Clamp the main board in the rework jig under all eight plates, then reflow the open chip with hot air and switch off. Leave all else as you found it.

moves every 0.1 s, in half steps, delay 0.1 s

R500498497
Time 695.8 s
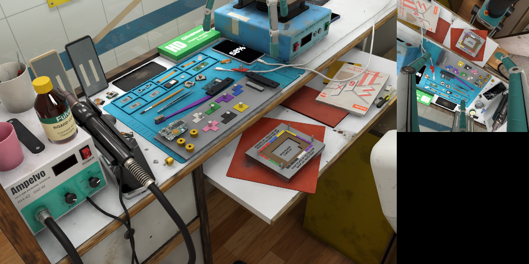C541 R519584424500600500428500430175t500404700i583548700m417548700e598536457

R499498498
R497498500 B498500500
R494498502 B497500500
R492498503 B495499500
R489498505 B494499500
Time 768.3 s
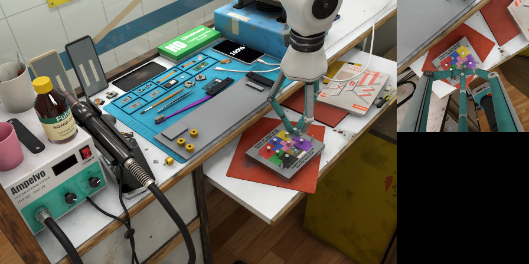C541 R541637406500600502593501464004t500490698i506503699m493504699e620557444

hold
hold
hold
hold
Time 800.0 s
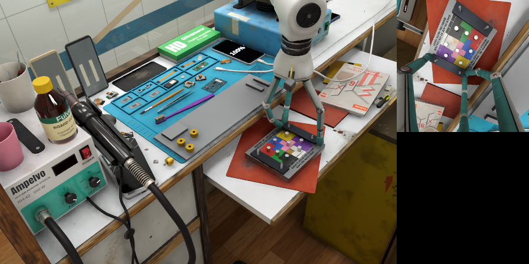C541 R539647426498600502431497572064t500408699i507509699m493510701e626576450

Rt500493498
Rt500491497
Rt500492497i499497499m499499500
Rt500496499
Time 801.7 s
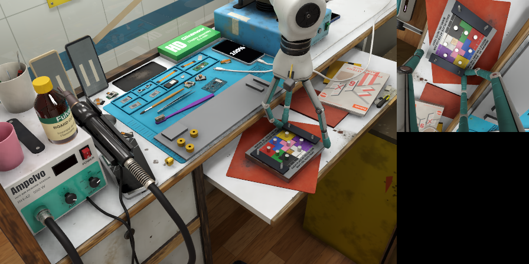C541 R539647426498600502431497572076t500389694i507507698m492508700e626576450

R500464497i499496499m500498500
R500462497
R499472498t500501500
R500484497t500502500
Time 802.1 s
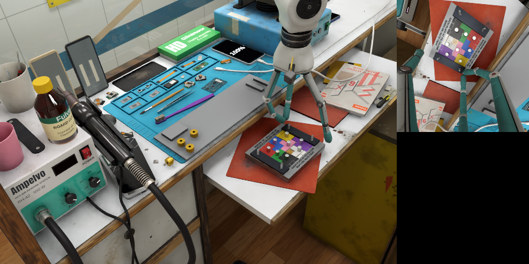C541 R539643426498600502431497572073t500389694i506504698m492506700e626574450

Rt500502501
hold
hold
R499464498500504500500t500515505i511506502m491504499
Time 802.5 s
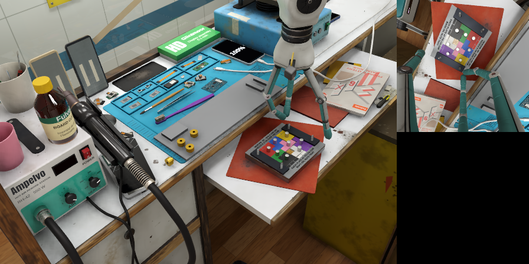C541 R539641426498600502431497572071t500391695i506503698m492506700e626573450

R495432496500510500500t500521505e494470492
R472406485500528500500t500520503e471454484
R443404472500548500500t500512500e439444472
R404432455499564498500t500511499
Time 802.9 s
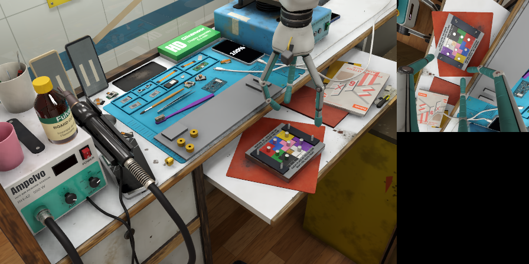C541 R537630425498600502438497578070t500415700i517509699m483510699e624569449

R373462443499574498500t500511500
R355486434499576498500t500512500
R348496431500578500500t500513500
R348498431501578502500t500512500
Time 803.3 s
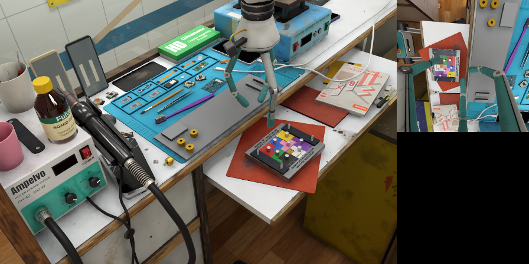C541 R516624416500600501474499597060t500430699i517509699m483510699e604562441

R350498430500578503500t500512500e361496408
R355500434500576503500t500512500
R366502439500570503500t500512500
R394516451500558503500t500512500
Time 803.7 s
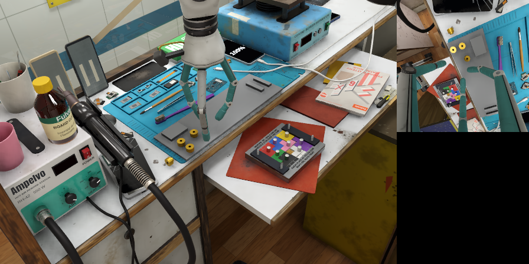C541 R491624405501600500519500598049t500447699i517509699m483510699e580561426

R423530464501546502500t500512500
R459528480501528502500t500512500
R481516491501514502500t500512500
R497504495t500512500
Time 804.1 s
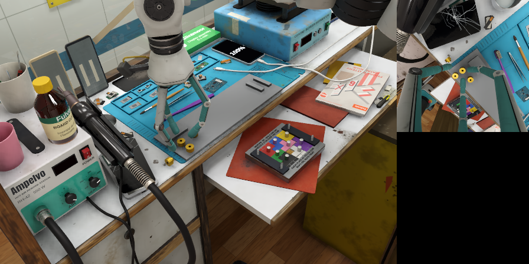C541 R479628400501600500543500590038t500463699i517509699m483510699e567564414

Rt500512500
Rt500507500i499500500
Rt500502499i494497498m506496498
Rt500502500i500501500m500499500
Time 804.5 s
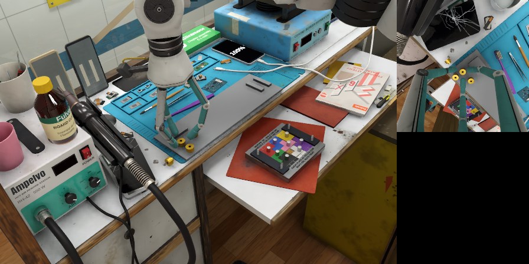C541 R478629400500600500544500590028t500476699i516509699m483510699e567565414

R500504497t500502500i499499500m501499500
R500514497t500507498i494497498m505497498
R502520496t500503500i502501500m498501500
R502516496t500502500i499499500m502499500
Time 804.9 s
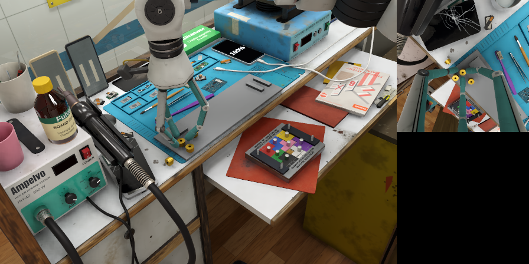C541 R478630400500600500543500590017t500481698i511507698m488506698e567565414

R500508497t500499502i505503502m495503502
R500502497t500499501m497502501
hold
hold
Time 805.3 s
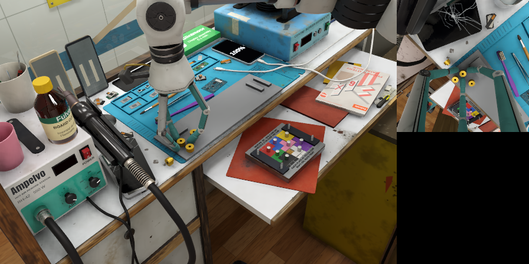C541 R478632400500600500543500590025t500481700i516509699m484509699e567566414

hold
Rt500506500i496497500m504498500
hold
Rt500506500i496497500m504498500
Rt500506500i496498500m504498500
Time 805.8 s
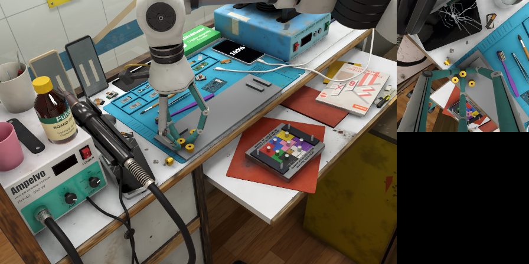C541 R478632400500600500543500590017t500486700i513507700m487508699e567566414

Rt500501500i499500500m504498500
Rt500503499i496497499m503498499
Rt500507497i491494496m508495497
Rt500511496i486492494m512493495
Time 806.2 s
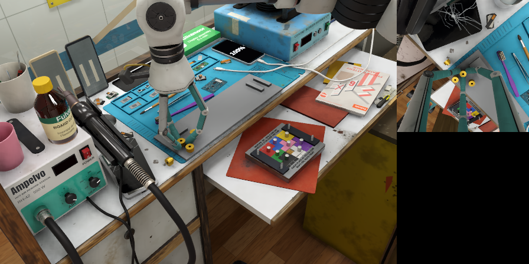C541 R478632400500600500543500590014t500487700i512507700m488507700e567566414

hold
Ri488492495
R507486500501498502500
R521464505500494500500m511492495
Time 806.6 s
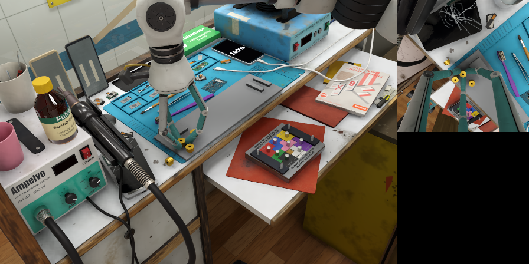C541 R478632400500600500543500590013t500488699i510507699m489507699e567566414

R542452514500480500500
R565460522500460500500
R588478533500438500500
R607490539500420500500
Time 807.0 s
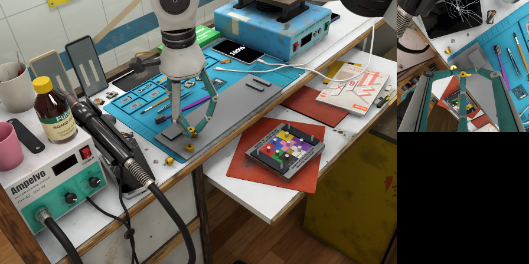C541 R486626403500600500530500595013t500488699i511507699m489507699e572563419

R620494545499408498500
R628496546499402498500e610508582
R630498548499398498500i489491495e615512575
R631498547500398497500
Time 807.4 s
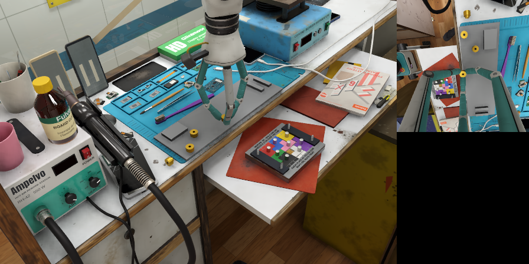C541 R505626410499600500479500598013t500488699i511507699m489507699e589562433

R631500547500396497500
R630504548500396497500
R618522546500400497500
R600548537500404497500e597548539
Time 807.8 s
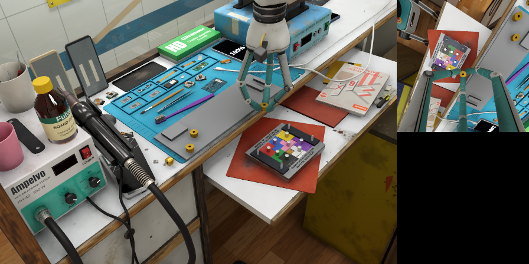C541 R527626419499600500427499569013t500488700i511506699m489507699e609565444

R575570525500414497500e572550529
R549580514500428497500e549548521
R527566507499448498500
R514538502499470498500
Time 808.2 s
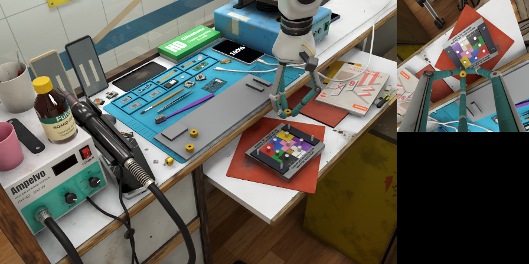C541 R540638423500600500404500528013t500488700i511506699m489507699e623572449

R504514499
hold
hold
hold
hold
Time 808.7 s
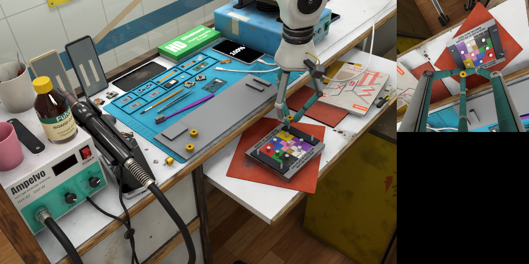C541 R541641424501600500402501519013t500488700i511506699m489507699e625575450

R500502497500488500500
R500506497500476500500
R500508497500472500500
R500510497500476500500
R500510497
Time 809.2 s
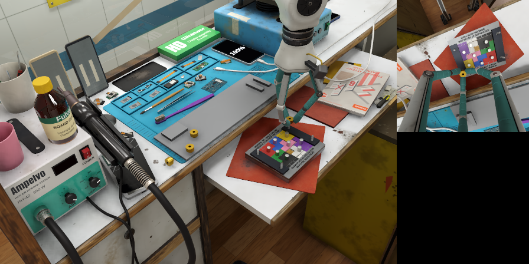C541 R541642424501600500400501509013t500488700i511506699m489507699e625576450

R500512497501492502500
R499512498
R500510497500504500500
R500506497502534499500
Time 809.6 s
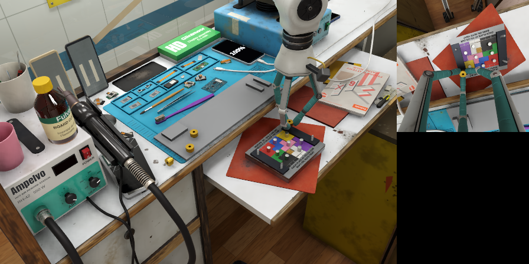C541 R541644424500600500400500502013t500488700i511506699m489507699e625578451

R500502497502570499500e499494498
R499500498502606499500
R498498497500628500500
R498498497501640502500e502492499
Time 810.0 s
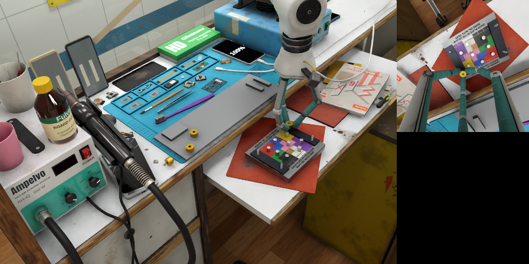C541 R541645424501600500406501533013t500488700i512506699m489507699e625577450

R498498497501646502500
R499498498501646502500
R499498498500648500500e502492499
R499496498500648500500
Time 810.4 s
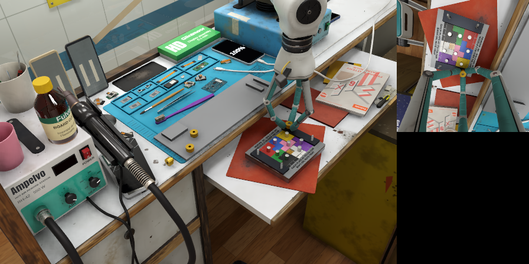C541 R541646424500600500460500591013t500488700i511505699m489507699e625575450

R499496498500648500500i488494496m510492496e503486498
R499498498501646502500
R499498498503646500500
R499498498502646499500e500486497
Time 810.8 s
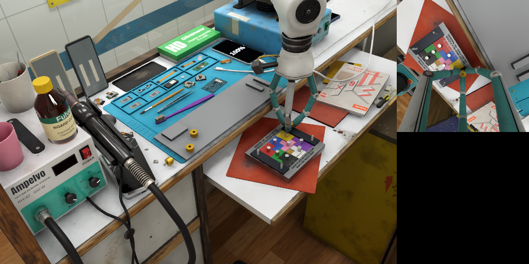C541 R540646424500600500542500591013t500488700i511506699m488506699e625573450

R499498498500648500500
R500496500500648500500
R500498500501648502500e502486496
R502498499502646499500
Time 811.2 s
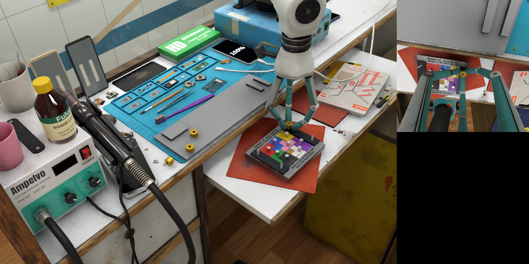C541 R540646424500600500596500529013t500488699i511506699m488506699e626570449

R502496499502646499500
R502498499502646499500e502484496
R502498499500648500500
R500496497501648502500
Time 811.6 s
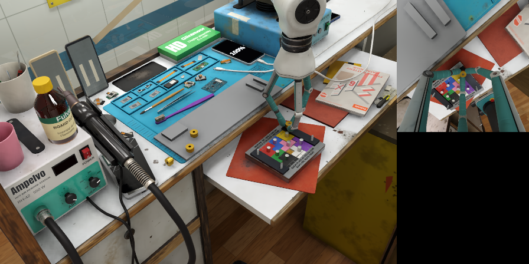C541 R540646424501600500586499448013t500488699i511506699m488506699e626567448

R500498497500648500500i489492495m512493495e501482494
R500496497502646499500
R500496497502646499500
R500498497500646500500
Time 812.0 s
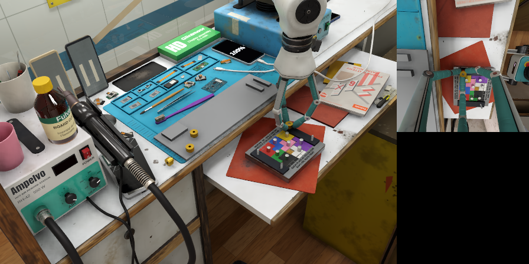C541 R540646424500600500518500402012t500488699i512506700m489506699e626563447

R502496496500646500500i487493495m511494496e500480493
R502496496500646500500
R499496496502640499500
R499496496500600500500
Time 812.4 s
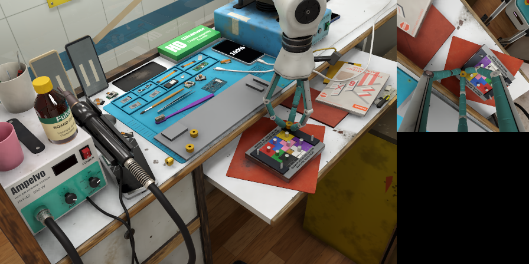C541 R541646424500600500439500421012t500488699i512506700m489506699e626560446

R499496496500556500500
hold
hold
hold
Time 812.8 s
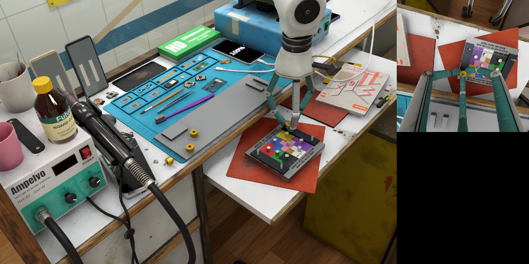C541 R541646424500600500411500455012t500488699i512505700m489506699e626558445

Ri486494495m511495496
R499496496500488500500t500505498i493497497m505497498
R499494496500468500500t500499500i500499500m500499500
R498492497500434500500i501500500m499500500e498510504
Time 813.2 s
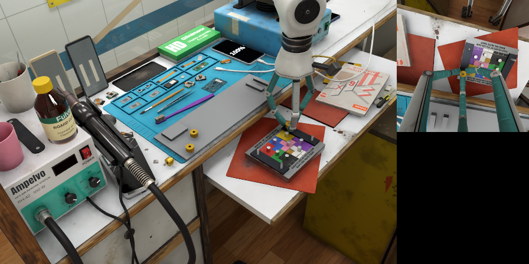C541 R541646424501600500412500453013t500488699i512506699m488506699e626558445

R499490498500398500500t500499500i502501500m499501500e503518508
R499492498501372502500t500499500i502501500m499502500e503520508
R502494499500358500500t500498500i502501500m498502500
R500496497500354500500t500497500i503501500
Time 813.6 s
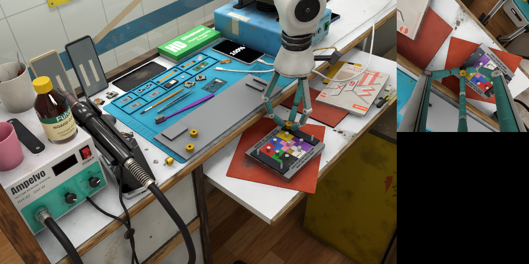C541 R540645424500600500452500412018t500485700i514507700m486507699e626559446

R500498497500352500500i502501500
R499500498500352500500m499501500e501524509
R500498497500352500500i500501500
R500498497500352500500i499501500
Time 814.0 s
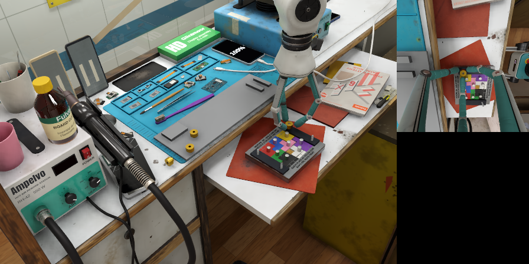C541 R540645424500600500534500406023t500482700i517508700m485508699e626564447

R500498497500352500500
R502498499500352500500e500524507
R500498497500352500500
R500496497500350500500
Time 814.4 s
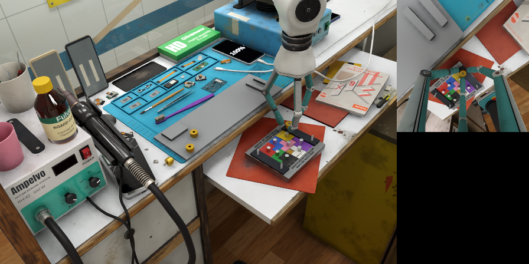C541 R540645424500600500593499463023t500482700i516509700m484509699e626567448

R500498497500350500500e499522506
R499498498500352500500
R500496497500352500500
R500496497500352500500e498518504
